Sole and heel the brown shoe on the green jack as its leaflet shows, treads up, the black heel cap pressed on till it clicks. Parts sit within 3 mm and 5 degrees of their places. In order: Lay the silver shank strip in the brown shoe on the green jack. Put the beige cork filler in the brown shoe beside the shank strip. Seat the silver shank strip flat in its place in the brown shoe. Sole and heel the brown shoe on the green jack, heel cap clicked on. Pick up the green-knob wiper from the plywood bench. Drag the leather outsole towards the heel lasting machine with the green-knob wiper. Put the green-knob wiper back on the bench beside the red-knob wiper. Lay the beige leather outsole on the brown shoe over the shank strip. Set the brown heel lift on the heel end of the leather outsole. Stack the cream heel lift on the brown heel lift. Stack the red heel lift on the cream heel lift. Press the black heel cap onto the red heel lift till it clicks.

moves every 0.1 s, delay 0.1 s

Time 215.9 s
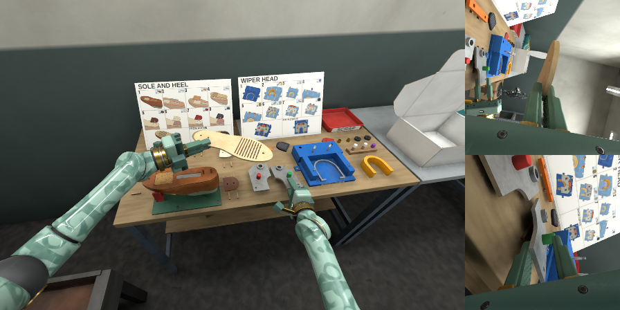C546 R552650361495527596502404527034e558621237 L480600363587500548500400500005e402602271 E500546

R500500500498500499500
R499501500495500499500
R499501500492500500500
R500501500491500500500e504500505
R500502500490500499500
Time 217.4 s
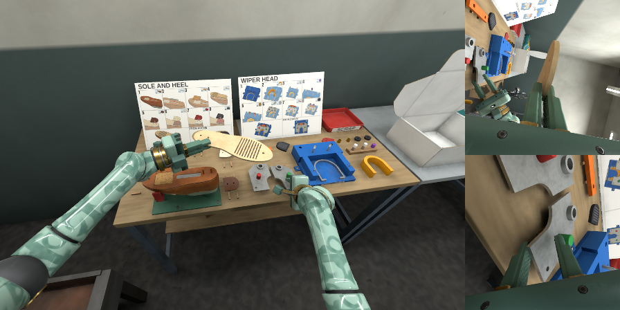C546 R552653361495568573499427568034e557620247 L480600363587500548500400500005e402602271 E500546

R500500492497500500500
R500499492
R500499492499500500500
R500499492
R501500491
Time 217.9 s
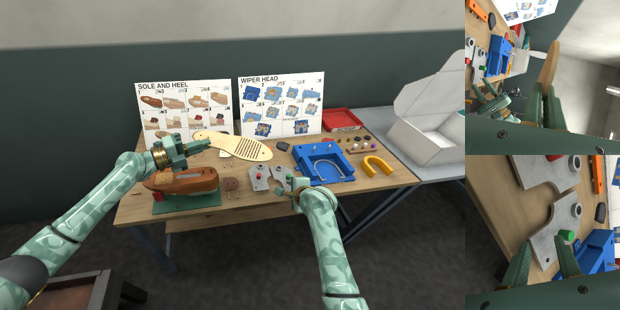C546 R552653357495571570499429571033e556620246 L480600363587500548500400500005e402602271 E500546

R501499491
R501496490
R501495489
R500495491
R500497493
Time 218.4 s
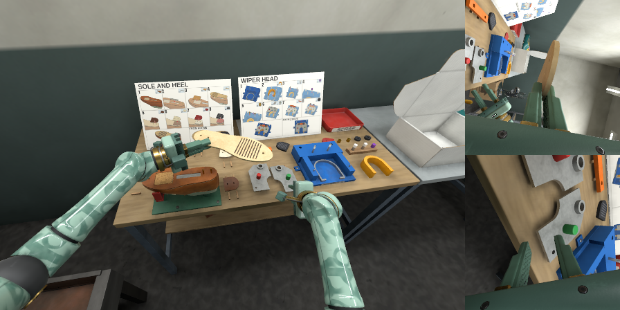C546 R553651351495571570499430571033e555621241 L480600363587500548500400500005e402602271 E500546

R500498496
hold
hold
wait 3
R500501500
hold
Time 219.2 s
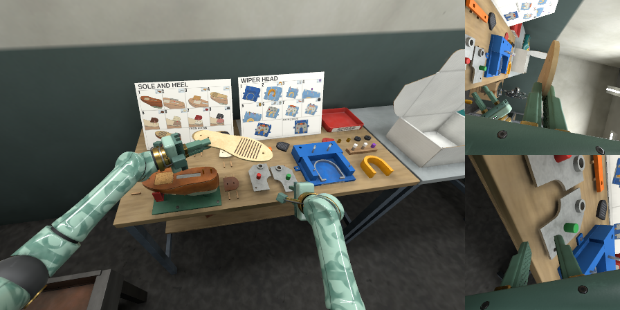C546 R553651350495571570499430571033e555621239 L480600363587500548500400500005e402602271 E500546

R501500500
hold
hold
R500493498
R500485497500500500503
